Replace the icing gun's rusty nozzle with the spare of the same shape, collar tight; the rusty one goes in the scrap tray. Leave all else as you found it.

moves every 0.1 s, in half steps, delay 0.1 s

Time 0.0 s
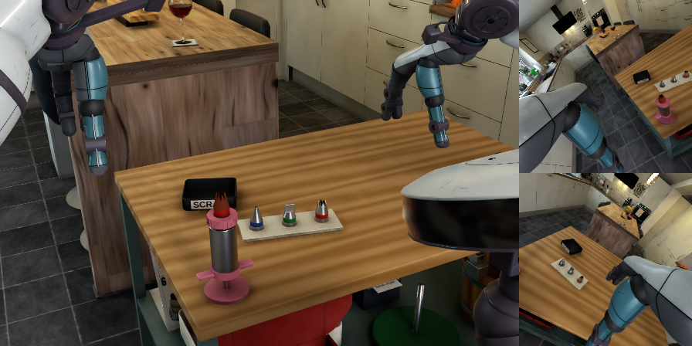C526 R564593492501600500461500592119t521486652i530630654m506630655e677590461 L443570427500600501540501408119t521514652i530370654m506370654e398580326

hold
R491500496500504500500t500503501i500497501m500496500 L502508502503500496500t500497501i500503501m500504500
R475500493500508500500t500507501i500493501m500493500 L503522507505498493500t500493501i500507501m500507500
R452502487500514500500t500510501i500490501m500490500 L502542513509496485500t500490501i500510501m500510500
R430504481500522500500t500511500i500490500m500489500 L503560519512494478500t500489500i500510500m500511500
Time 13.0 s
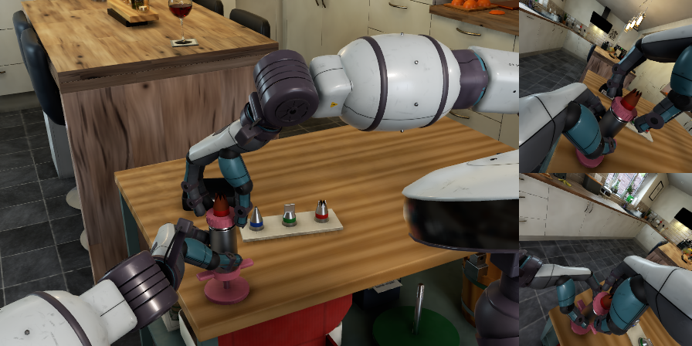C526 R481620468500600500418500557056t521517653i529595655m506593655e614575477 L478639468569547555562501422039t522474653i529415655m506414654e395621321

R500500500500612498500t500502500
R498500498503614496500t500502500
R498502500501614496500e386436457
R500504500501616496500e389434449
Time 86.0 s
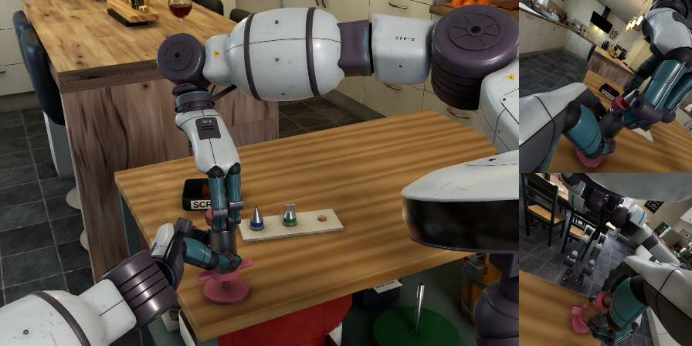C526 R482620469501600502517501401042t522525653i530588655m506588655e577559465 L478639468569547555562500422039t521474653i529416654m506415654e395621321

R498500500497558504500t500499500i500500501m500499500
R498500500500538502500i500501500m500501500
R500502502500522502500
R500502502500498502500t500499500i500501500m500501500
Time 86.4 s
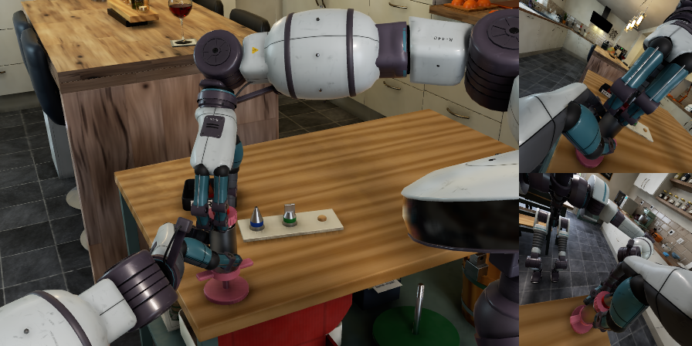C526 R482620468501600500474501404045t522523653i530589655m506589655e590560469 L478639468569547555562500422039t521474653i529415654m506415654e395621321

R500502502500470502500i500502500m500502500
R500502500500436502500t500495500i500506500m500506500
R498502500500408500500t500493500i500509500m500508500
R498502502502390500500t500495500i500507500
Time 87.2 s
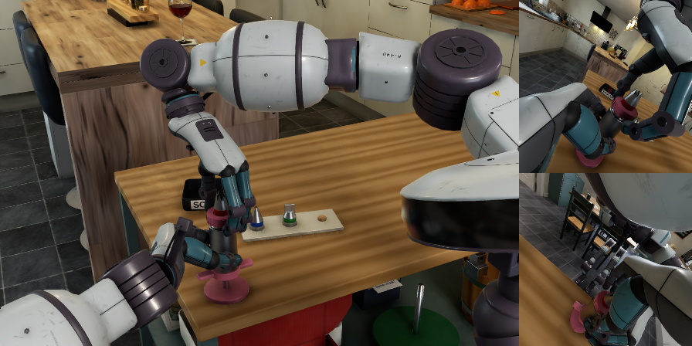C526 R482621469498600499564501423061t521517653i530598655m506598655e568564464 L478639468569547555562500422039t521474653i529415654m506415654e395621322

R498498500504402499500e461420434
R498500500504390499500e484446456
R498500502504384499500
R500498502504384501500e530466493
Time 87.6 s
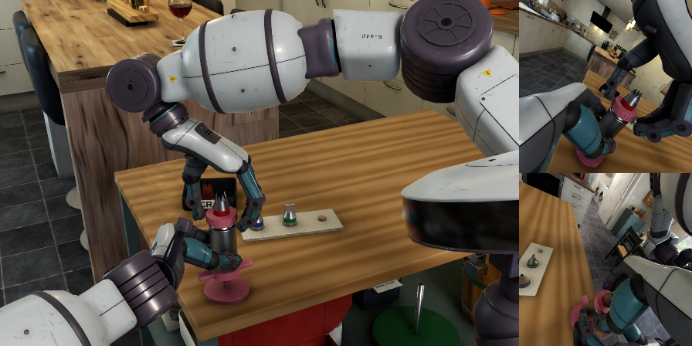C526 R482621469499600499598501482060t521518653i530598655m506598655e561550453 L478639468569547555562500422039t521474653i529415654m506415654e395621321

R498496502502384500500
R498496498502384500500e562468507
R498498498502384500500 Lt503467491i500520494m500511496
R498498500502382502500e596512544
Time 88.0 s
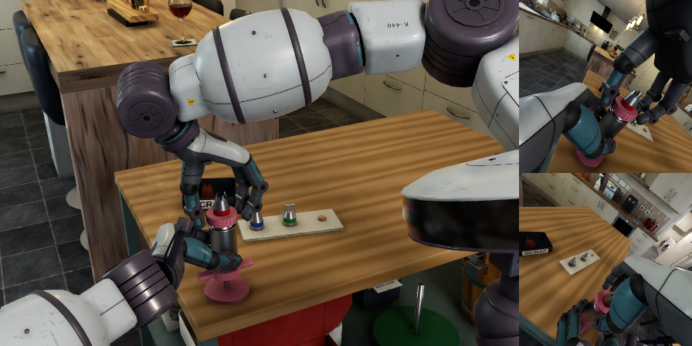C526 R482621469500600499581501559060t521518653i530599655m506598655e569544453 L478639468569547555562500422039t521474653i529415654m506415654e395621321

R498498500502382502500e607556570
R500498502501384504500t500502500i500498500m500498500e615568572
R500498500501384504500t500505500i500494500m500495500
R500498498501386504500m500495500
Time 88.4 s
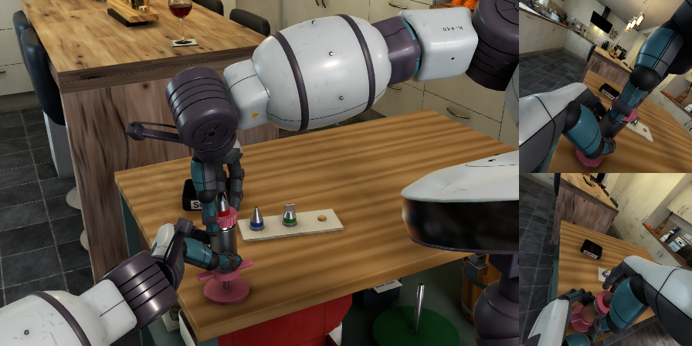C526 R481621469501600499511501599059t521518653i530598655m506598655e589551464 L478639468569547555562500422039t521474653i530416654m505415654e395621321

R501498496502400502500t500505500i500494500m500494500e597578546
R500498500500422502500t500504500i500494500m500494500
R500500502500454502500t500504500i500494500m500494500
R500498502499480504500t500499500i500493500m500494500e523524510
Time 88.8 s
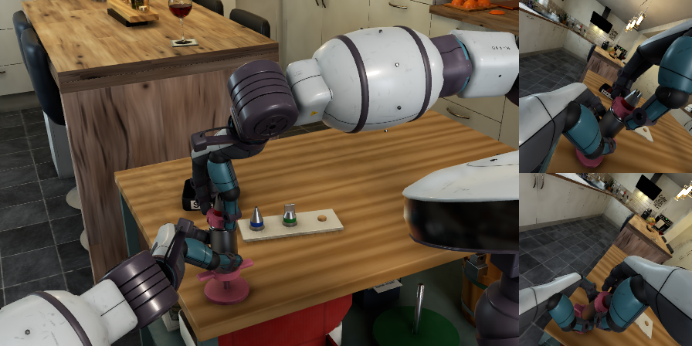C526 R481621468502600500445501583047t522523654i530591655m506591655e607564473 L478639468569547555562501422039t521474653i530415654m505415654e395621321

Rt499501500i500498500m500499500
Rt499506499i499496499m500499499
R500500498500504500500t500513498i499494498m500498499
R500500500500522500500t500516497i499491497m500496498
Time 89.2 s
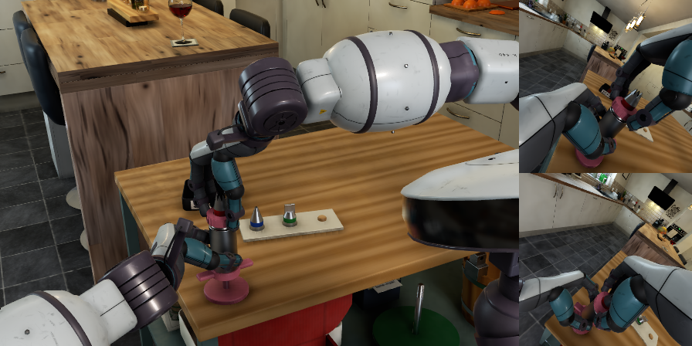C526 R481621469500600500438500578045t522522654i530588655m506588655e610567474 L478639468569547555562501422039t521474653i530416654m505415654e395621321

R500500500500546500500t500514498i500491498
R498500500498574500500t501514498i500490498m500495499
R500500502498596498500e408454471
R500502502500606498500
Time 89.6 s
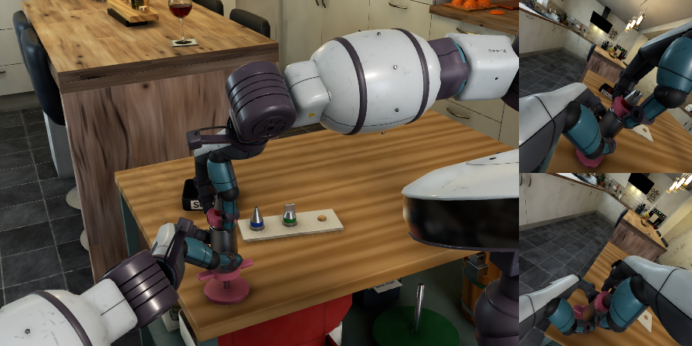C526 R481621469499600499464501593042t521524653i530587655m506588654e603563472 L478639468569547555562501422039t521474653i530416654m505415654e395621321

R500502500501608496500
R502502500501608496500e396484469
R502504500499606496500e401478462
R502504500499606496500e410474457
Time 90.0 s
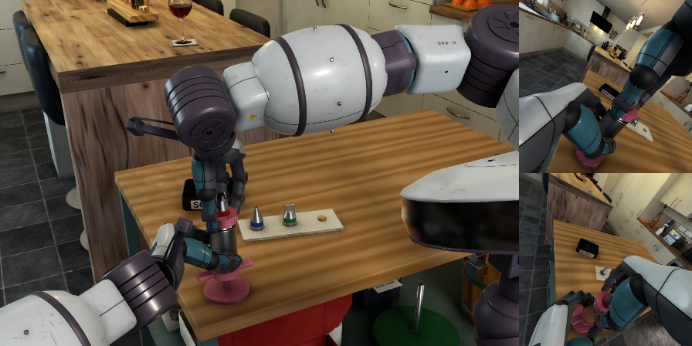C526 R481621469499600499538501593042t522524653i530587655m506587654e583557466 L478639468569547555562501422039t521474653i530416654m505415654e395621321

R502504498499608496500e421474455
R502504498498608498500e429470453
R500504498498606498500e439472454
R500504498498606498500e450484464
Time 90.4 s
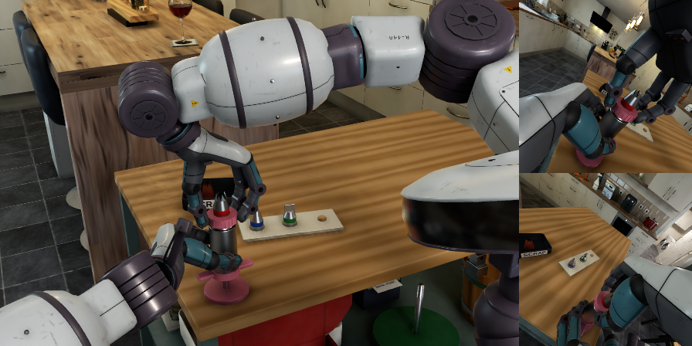C526 R482621470499600500587501550042t522524653i530587655m506587654e568552457 L478639468569547555562501422039t521474653i530416654m505415654e395621321

R500504498498606498500e467500482
R500504498498608500500
R500504498498608500500
R502504500496608501500e522514522
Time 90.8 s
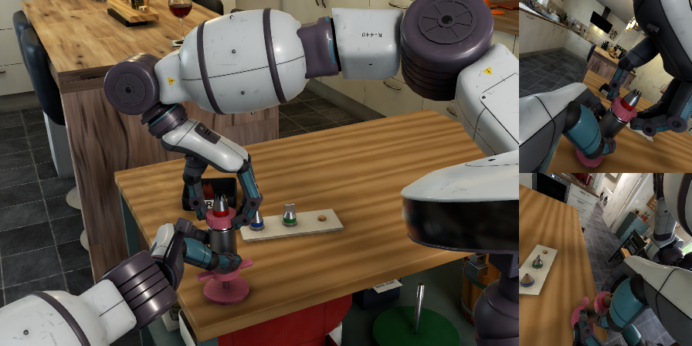C526 R482620469500600501595501468042t522524653i530587655m506587655e561550453 L478639468569547555562501422039t521474653i530416654m505415654e395621321

R500504500496606501500
R498504498498608502500e569526547
R498502498498606502500e595556570
R500502502498600502500e605562570
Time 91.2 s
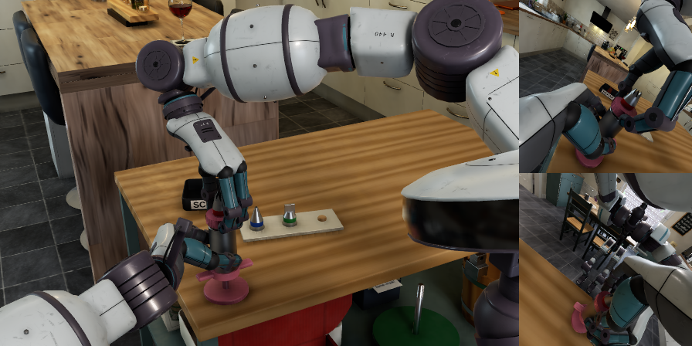C526 R482621469501600502547501412042t522524653i530587655m506587655e568553458 L478639468569547555562501422039t521474653i530415654m505415654e395621321

R501502504495590503500t500512498i499492499m500496499e600546553
R498500500497572504500t500504500i500497500m500499500
R498500500497554504500t500499500i500500499m500501500
R496500499500534502500i500500499
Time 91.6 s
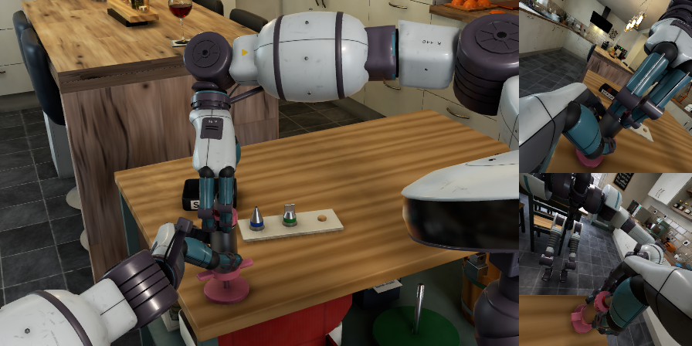C526 R483621469501600501486501401043t522524653i530588655m505588655e587561469 L478639468569547555562500422039t521474653i530415655m505415654e395621321

R498502502498516502500t500499500i500501500m500501500
R500502502500490502500m500501500
R500502502500462502500t500497500i500502500m500503500
R500502502500428502500t500495500i500507500m500508500
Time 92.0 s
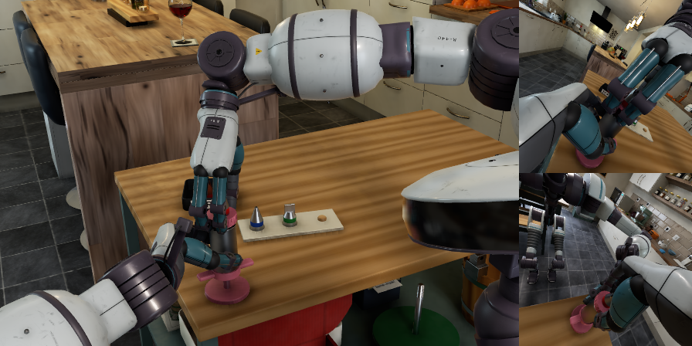C526 R483621468501600500474501403047t522522654i531590655m505589655e590560469 L478639468569547555562500422039t521474653i530415654m505415654e395621321

R498502502500400500500t500494500i499511500m500509500
R498502502502386500500t500497500i499507500
R498502500502386498500e408506471
R498502498502394498500t500501500i500499500e422458451
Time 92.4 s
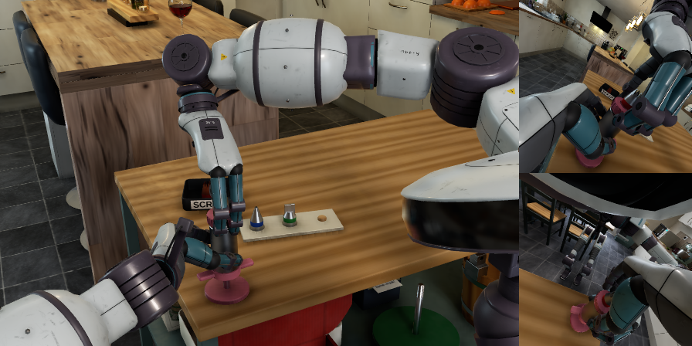C526 R482621469498600500536501407061t522517654i530599655m505598655e575566468 L478639468569547555562500422039t521474653i530416654m505415654e395621322

R498500498503402496500e432416429
R498498498505404497500e447408425
R498498500504396499500e468428441
R498498502502388500500
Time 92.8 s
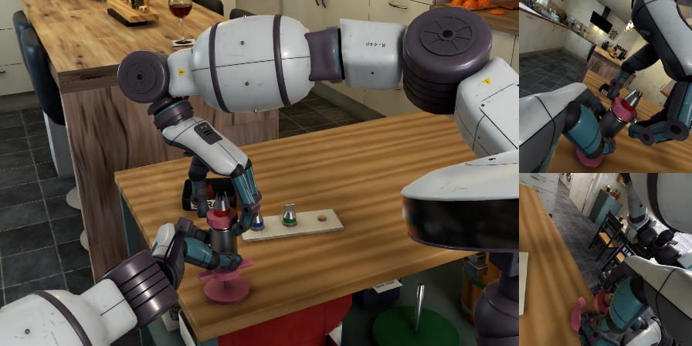C526 R482621469499600499588501453060t522518654i530598655m505599655e562555456 L478639468569547555562501422039t521474653i530416654m505415654e395621321

R499500504502384500500e517464485
R500500502504384501500
R498498500504384501500
R496496497504384501500e567472510
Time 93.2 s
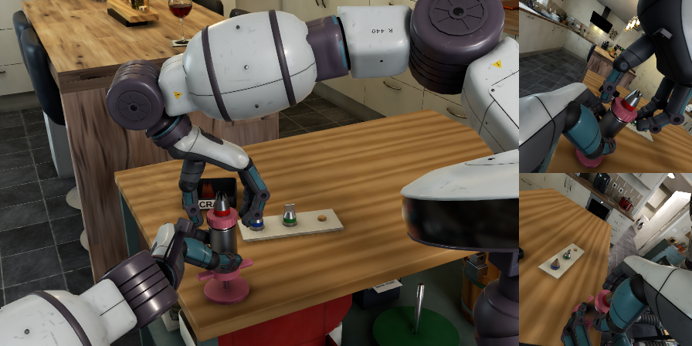C526 R482622470499600499595501530060t522518654i530598655m505599655e565547453 L478639468569547555562501422039t521474653i530416654m505415654e395621321

R498498500502384500500
R498498498502382502500e599524551
R498498500502382502500e612568577
R500498502502384502500t500503500i500497500m500496500
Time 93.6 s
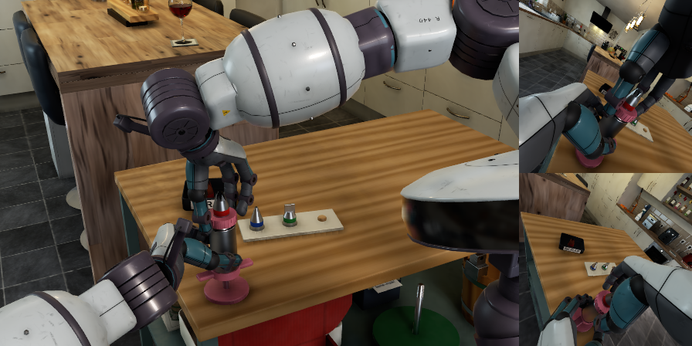C526 R481621469501600499543500590060t522518654i530598655m505599655e580545458 L478639468569546555562501422039t521474653i530416654m505415654e395621321

R502498502500384502500t500505500i500495500m500494500
R501498496499392504500i500495500
R501498496499408504500t500505500i500494500m500494500
R500498498499434504500t500504500i500494500m500494500
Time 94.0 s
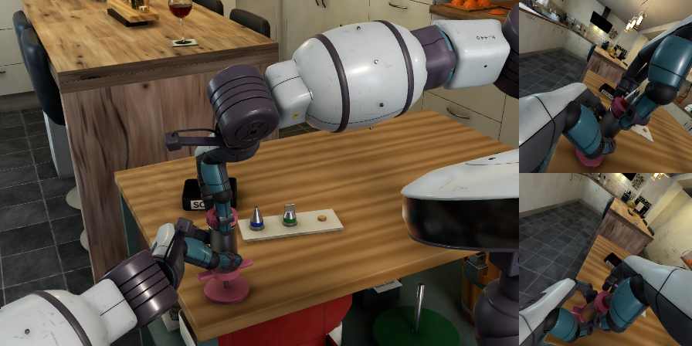C526 R481621469502600500473501596053t522521654i530595655m505594655e602558470 L478639468569547555562501422039t521474653i530416654m505415654e395621321

R500500502499464504500t499505500i500494500m500494500e537520509
Rt499499500i500494500m500494500
Rt499503499i500498499m500499499
R500500500500500500500t499509498i500496499m500498499
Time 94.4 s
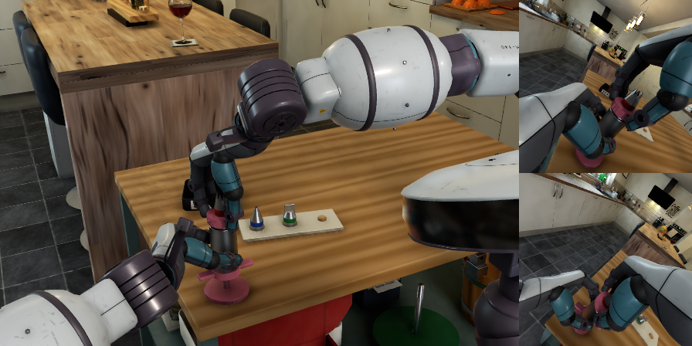C526 R481621469500600500438500578044t523523654i530588655m505588655e610562472 L478639468569547555562500422039t521474653i530416654m505415654e395621321

R502500500500506500500t500517497i500493498m501497498
R502500500500520500500t501524495i499487497m501493498 Lt501467491m501511497
R500500500500540500500t501527494i499484496m501491497e464496497
R498500502500568500500t502527494i499483496m500490497e436498496
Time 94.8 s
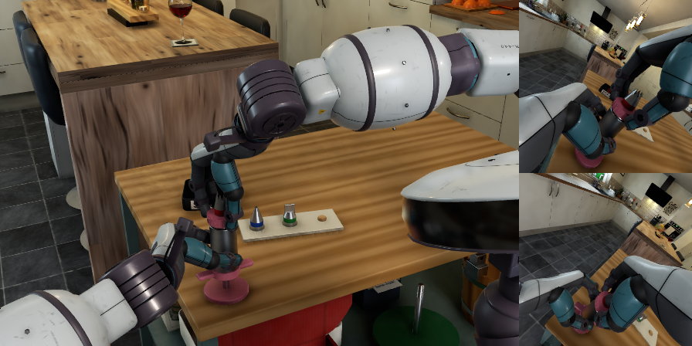C526 R481621469500600499443500582042t522525653i530587654m506588655e609562472 L478639468569547555562501422039t521474653i530415655m505415654e395621321

R498502502500588498500
R500502502500596498500
R500502500500598498500e403458464
R502502500498598498500
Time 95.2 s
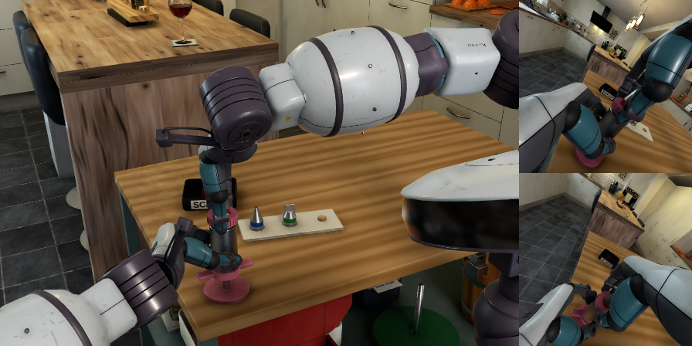C526 R481621469499600499495501600041t522525653i530587654m506588654e594559470 L478639468569547555562500422039t521474653i530416655m506415654e395621321

R504502501499598496500e406482467
R504504501499598496500
R502504500499598496500e420494469
R502504500498598498500e430482463
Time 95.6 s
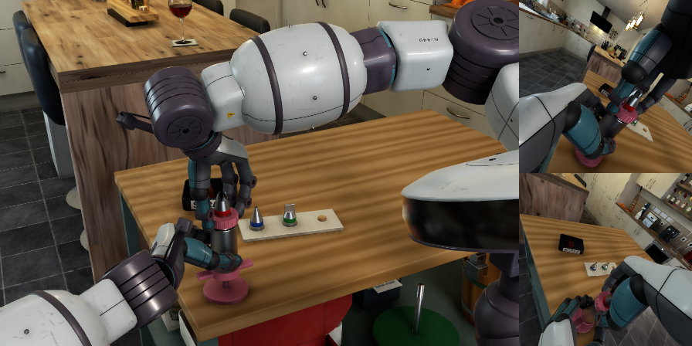C526 R482621469499600500560501580041t522525653i530587654m506588654e577555463 L478639468569547555562501422039t521474653i530416654m506415654e395621321

R502504498498598498500e437468454
R502504498498598498500e445470455
R500504498498598498500e455482465
R500504498498598500500e470500484
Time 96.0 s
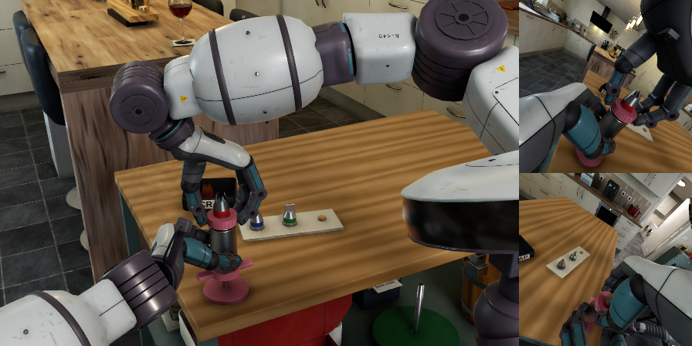C526 R482621469499600501597501522041t522525653i530587654m506587654e564550455 L478639468569547555562501422039t520474653i530416654m506415654e395621321

R500504498496588499500
R502504500496566499500e497512506
R500504500498546500500
R498502498498536502500
